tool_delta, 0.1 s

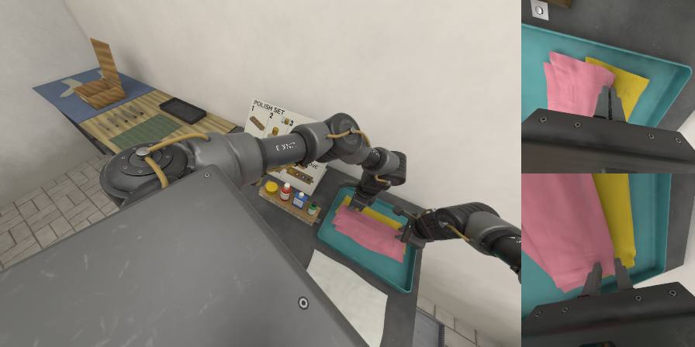R 544 673 240, 16 96 22, 56 -27 78, 24. L 389 673 354, 0 100 0, 58 0 81, 2. Base. Camera 709, 0 78 63, 100 0 0

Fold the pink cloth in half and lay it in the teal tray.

R500500500500500500500 L500500500500500500522 B500500500
